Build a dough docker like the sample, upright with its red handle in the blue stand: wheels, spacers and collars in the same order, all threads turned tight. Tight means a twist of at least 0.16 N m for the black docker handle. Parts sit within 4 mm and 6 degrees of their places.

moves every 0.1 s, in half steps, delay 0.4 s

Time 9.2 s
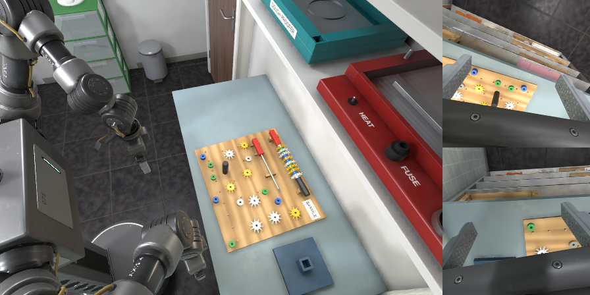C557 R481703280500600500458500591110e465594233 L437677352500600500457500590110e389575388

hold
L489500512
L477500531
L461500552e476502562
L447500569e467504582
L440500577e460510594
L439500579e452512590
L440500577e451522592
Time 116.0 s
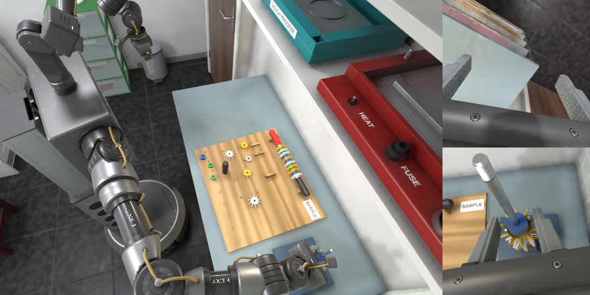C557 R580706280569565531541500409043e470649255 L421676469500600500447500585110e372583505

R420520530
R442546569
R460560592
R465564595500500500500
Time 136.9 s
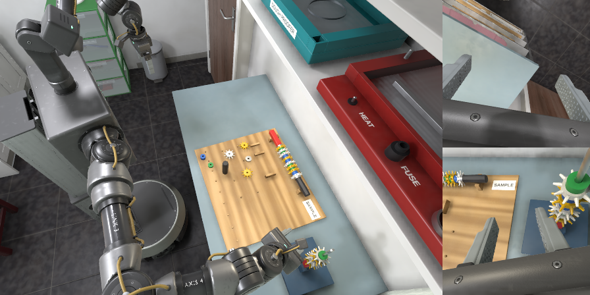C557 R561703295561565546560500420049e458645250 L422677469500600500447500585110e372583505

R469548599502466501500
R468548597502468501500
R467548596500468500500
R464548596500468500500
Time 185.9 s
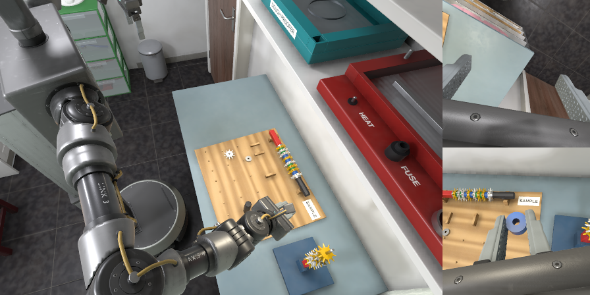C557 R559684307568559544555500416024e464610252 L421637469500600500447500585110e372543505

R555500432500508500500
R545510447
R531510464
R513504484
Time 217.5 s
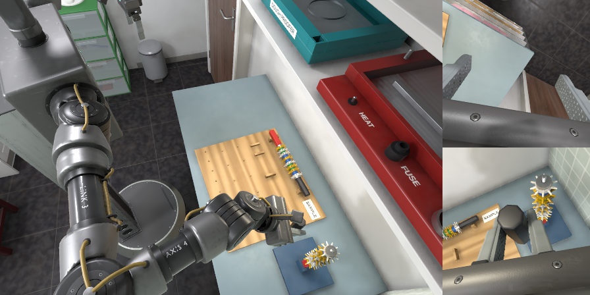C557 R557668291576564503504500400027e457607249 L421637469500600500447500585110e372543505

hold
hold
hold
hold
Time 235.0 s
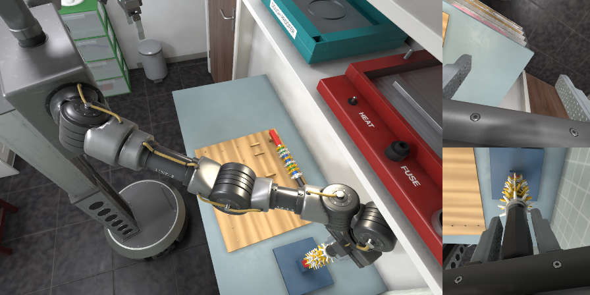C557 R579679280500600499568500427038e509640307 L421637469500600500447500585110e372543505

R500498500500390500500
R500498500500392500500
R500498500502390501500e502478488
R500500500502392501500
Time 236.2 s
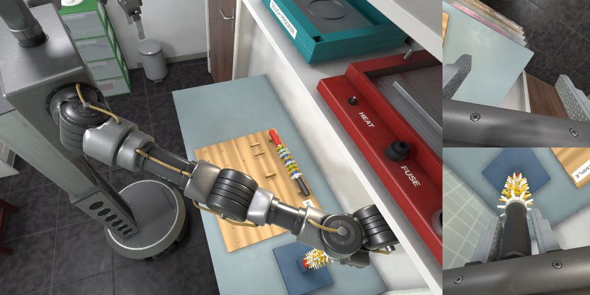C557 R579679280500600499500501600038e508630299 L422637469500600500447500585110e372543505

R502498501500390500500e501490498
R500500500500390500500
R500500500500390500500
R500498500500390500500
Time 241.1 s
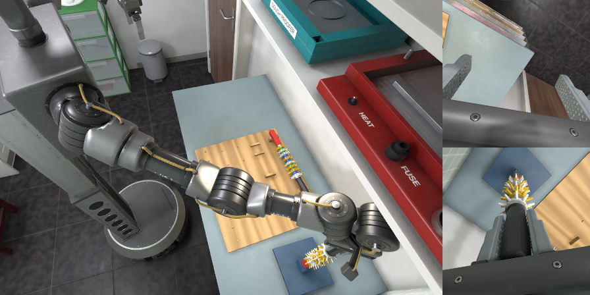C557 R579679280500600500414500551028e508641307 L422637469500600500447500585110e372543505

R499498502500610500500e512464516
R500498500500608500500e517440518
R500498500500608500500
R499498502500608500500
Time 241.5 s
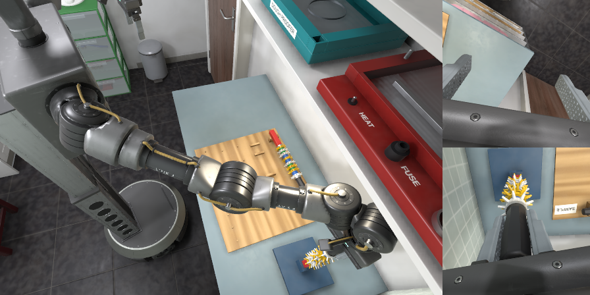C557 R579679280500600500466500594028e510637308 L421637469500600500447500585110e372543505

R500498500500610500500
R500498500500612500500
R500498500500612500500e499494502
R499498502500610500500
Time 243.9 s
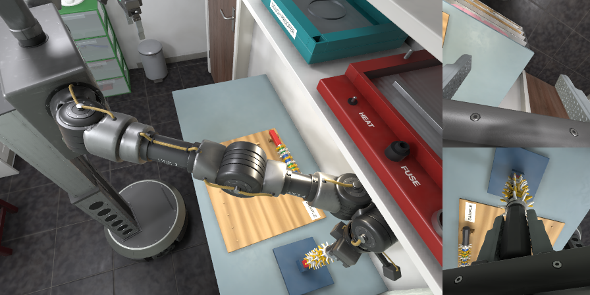C557 R579679280500600500431500428028e513623312 L422637469500600500447500585110e372543505

hold
R499496502500500500510
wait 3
R497500501e498512499
Re496522498
Re496526495
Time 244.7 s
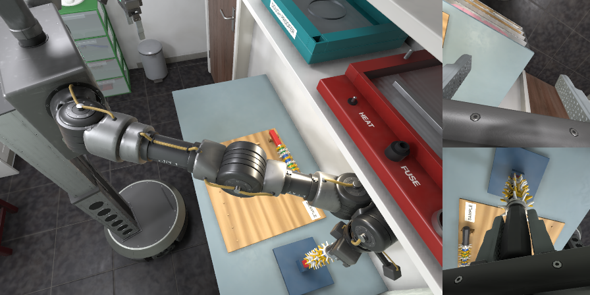C557 R579679280500600500431500428038e513623312 L422637469500600500447500585110e372543505

R501500498500496500500e494528494
R500500500500464500500e493532492
R498500499500422500500
R498498499500396500500
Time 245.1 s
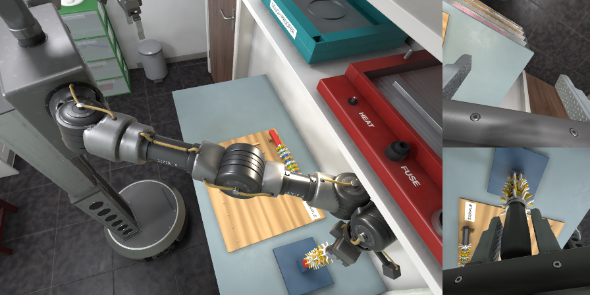C557 R579679280500600500431500428038e513625312 L421637469500600500447500585110e372543505

R498498499500390500500
R500500500500390500500
R500500500500390500500
R500500500500390500500
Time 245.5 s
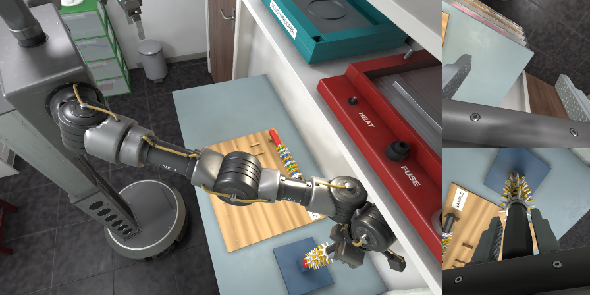C557 R579679280500600500470500405038e511633310 L421637469500600500447500585110e372543505

R500500500500390500500
R499500502500390500500
R499498502500390500500
R498500499500392500500
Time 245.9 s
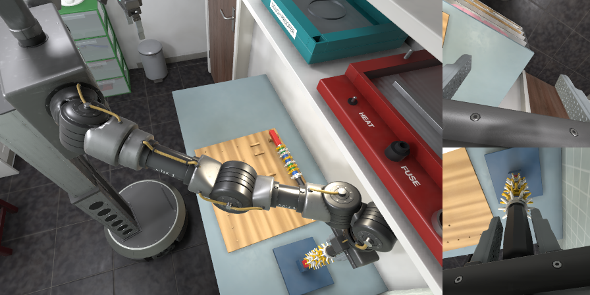C557 R579679280500600499547499412038e509639308 L422637469500600500447500585110e372543505

R500500500500390500500
R500500500500392500500
R500498500500392500500
R500498500499390502500
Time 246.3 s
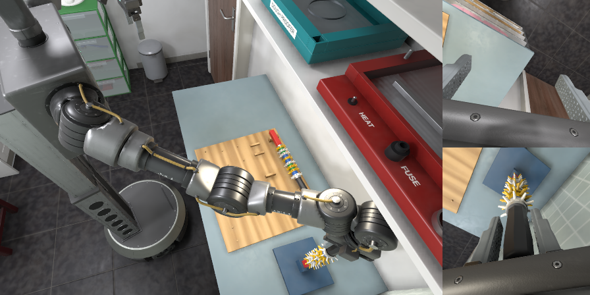C557 R579678280500600499596499473038e508643306 L421637469500600500447500585110e372543505

R500498500499390502500e502478488
R500500500500390500500
R498498499502390501500
R499500502500390500500e502462480
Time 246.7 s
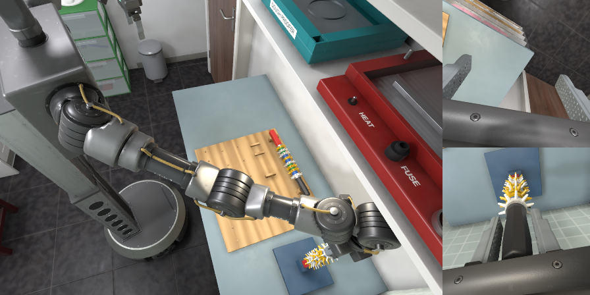C557 R579678280501600499587500549038e508642305 L421637469500600500447500585110e372543505

R500498500500390500500e500438470
R499498502500390500500
R498498499499392502500
R500500500500392500500
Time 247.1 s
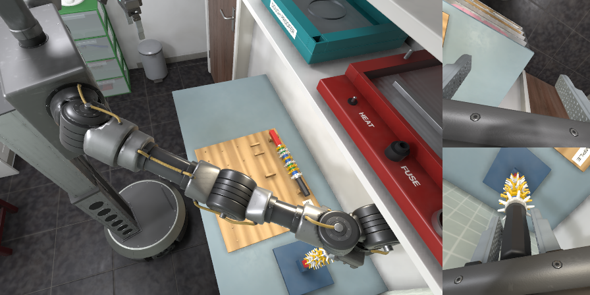C557 R579678280500600499535500593038e508638303 L421637469500600500447500585110e372543505

R498498499500390500500
R499500502500388500500
R500498500499388502500
R500498500499390502500
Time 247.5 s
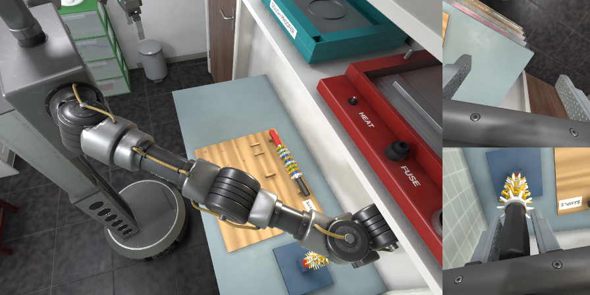C557 R579678280501600500450501586038e508626298 L421637469500600500447500585110e372543505

R500498500500390500500
R500500500500390500500
R500500500498390499500
R500500500500390500500
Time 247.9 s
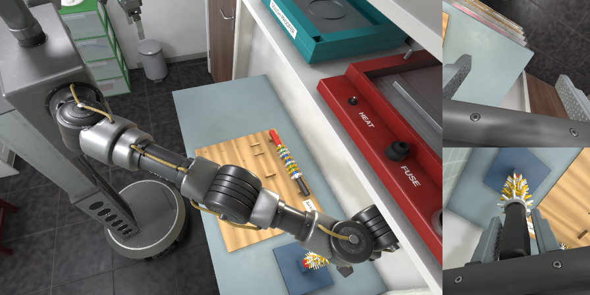C557 R579678280500600500403500524038e508623297 L421637469500600500447500585110e372543505

R500500500500388500500e502504501
R500498500500390500500e499516502
R500498500498390499500
R500500500498388499500
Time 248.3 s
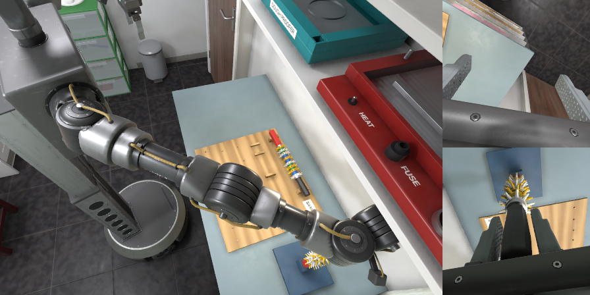C557 R579678280500600500415500448038e508621297 L421637469500600500447500585110e372543505

R500500500500392500500
R499498502500426500500
R500498500500468500500
R498500499
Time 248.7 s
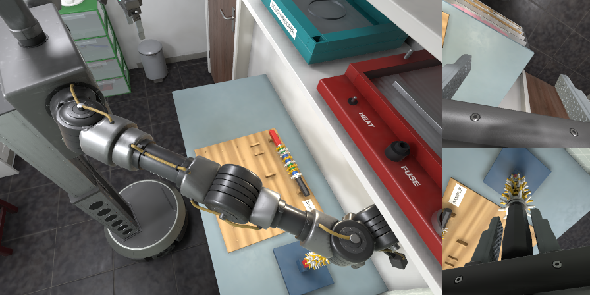C557 R579678280500600500468500405038e508623297 L422637469500600500447500585110e372543505

R500500500500500500462
R500500500
hold
hold
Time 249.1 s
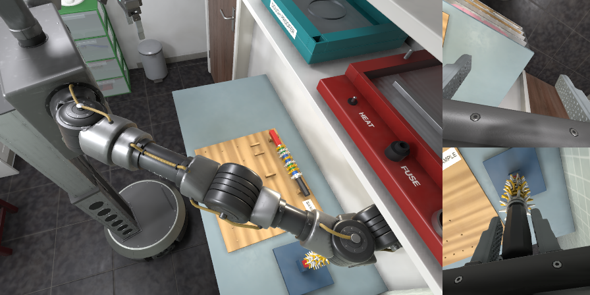C557 R579678280500600500511500401038e508621297 L421637469500600500447500585110e372543505

hold
hold
hold
hold
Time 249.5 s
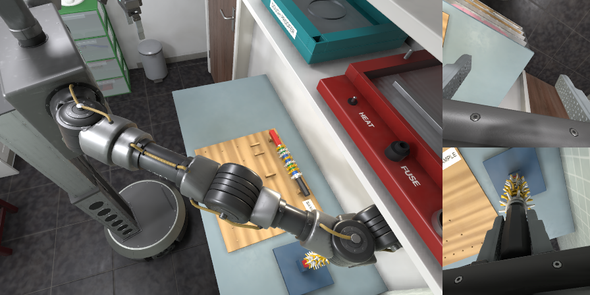C557 R579678280500600500511500401028e508621297 L421637469500600500447500585110e372543505

hold
R500502500
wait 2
Re499512502
Re500526504
Re500540509
Re501544512
Re501542514
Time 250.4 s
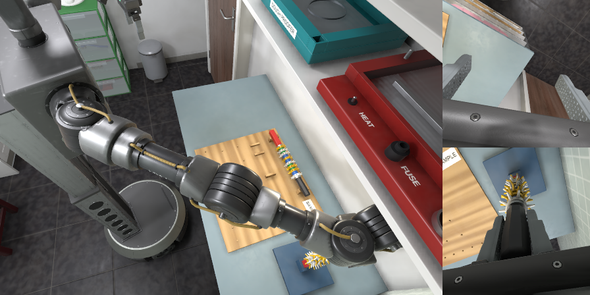C557 R579678280500600500511500401028e508621297 L421637469500600500447500585110e372543505

R500502500500504500500e500540516
R500502500500536500500e499540518
R500502500500578500500
R500502500500604500500
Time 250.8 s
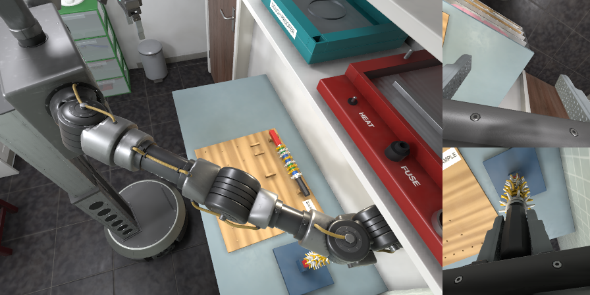C557 R579678280500600500511500401028e508628299 L421637469500600500447500585110e372543505

R500502500500610500500
R500502500500612500500
R500502500500612500500
R499502502500612500500
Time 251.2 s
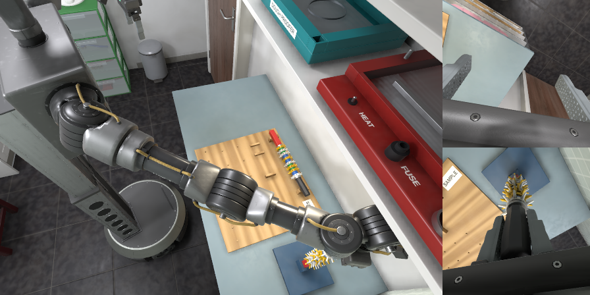C557 R579678280500600500466500406028e508637303 L421637469500600500447500585110e372543505

R499502502500612500500
R500502500501612498500
R500502500501612498500
R502502501501610498500
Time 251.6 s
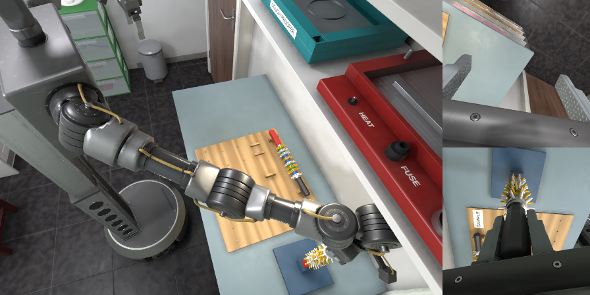C557 R579678280500600500409500458028e508641305 L421637469500600500447500585110e372543505

R502502501501612498500
R503502499501610498500
R503502499501612498500e510476510
R503502499501612498500
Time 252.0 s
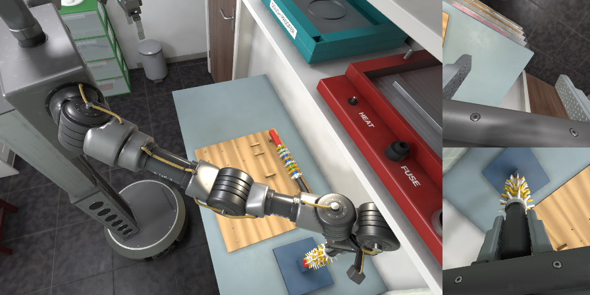C557 R579678280500600500404500526028e508642306 L421637469500600500447500585110e372543505

R500502500500612500500
R500502500500610500500
R503502499500610500500e516446520
R501502498500610500500e517438518
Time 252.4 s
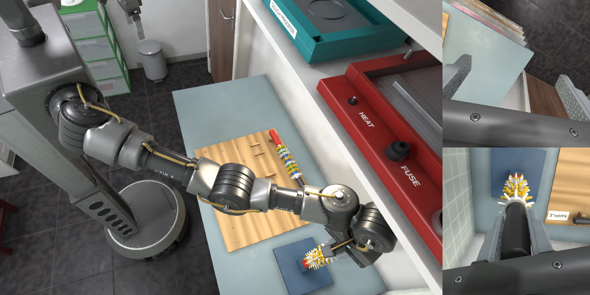C557 R579678280501600500451500587028e509640307 L421637469500600500447500585110e372543505

R500502500501610498500
R500502500501610498500
R502502501502610501500
R502502501503610499500e502486501
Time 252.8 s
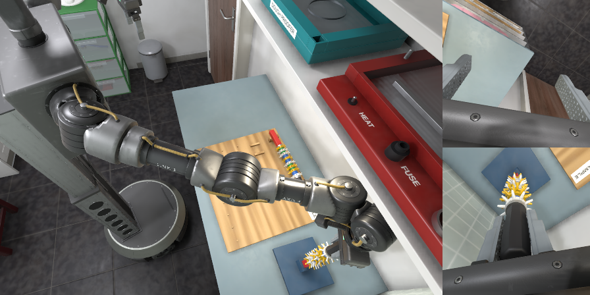C557 R579678280501600499538501592028e513629311 L421637469500600500447500585110e372543505

R500502500501610498500e501504498
R500502500501610498500
R503502499501610498500e500496500
R502502501501610498500e501502498
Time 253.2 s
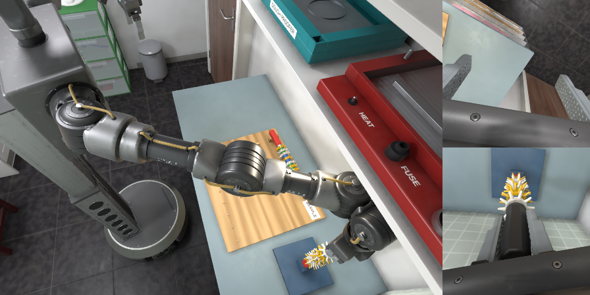C557 R579678280500600499589500546028e513623312 L421637470500600500447500585110e372543505

R503502499501610498500
R503502499501610498500e499500502
R503502499501610498500e498510499
R503502499501612498500
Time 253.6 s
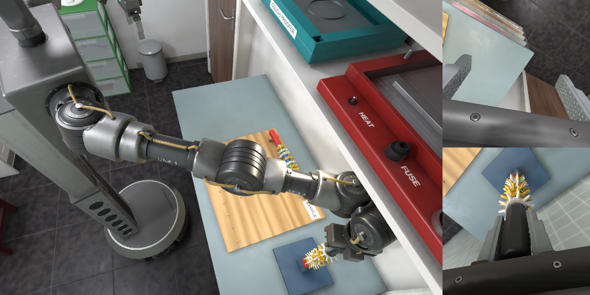C557 R579678280500600499595500470028e513623313 L421637470500600500447500585110e372543505

R503502499501612498500e498504499
R500502500500610500500e498510499
R502502501500610500500
R500502500500612500500
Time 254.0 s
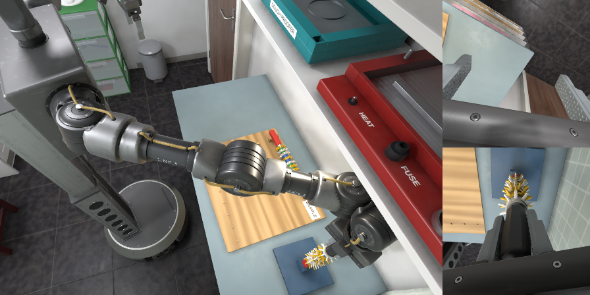C557 R579678280500600500536500407028e513623312 L421636469500600500447500585110e372543505

R500502500500608500500e500502500
R500502500500574500500
R501502498500532500500e497512501
hold
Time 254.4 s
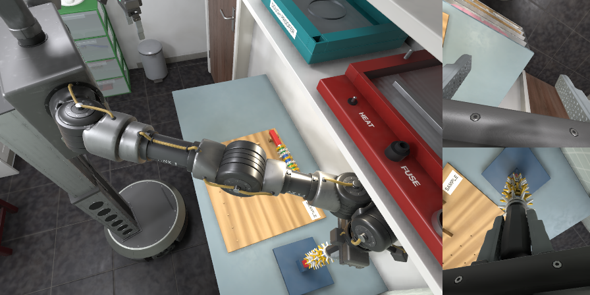C557 R579678280500600500458500409028e513622312 L421637469500600500447500585110e372543505

hold
R500502500498500499510
hold
R502502501500498500500
